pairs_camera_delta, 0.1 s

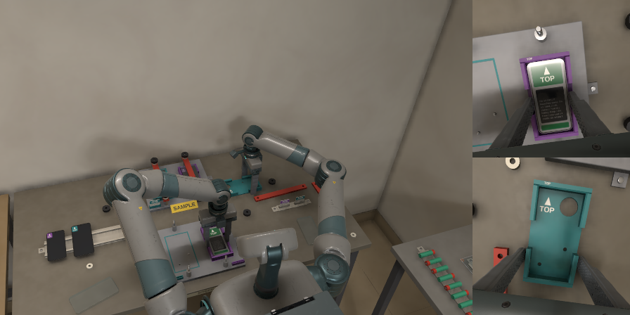R 54 111 1975, -5 76 65, -33 -62 71, 98. L -72 311 1703, -5 76 65, 94 -19 28, 66. Base. Camera 1379, 5 -76 -65

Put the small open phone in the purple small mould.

R: position x=+0 y=+0 z=+0 rotation rx=-0.1 ry=+0.0 rz=+0.0 grip=-40 | L: position x=+0 y=-2 z=-1 rotation rx=-0.1 ry=+0.0 rz=+0.0 grip=+11 | base forward=+0 left=+0 turn_left=+0.0
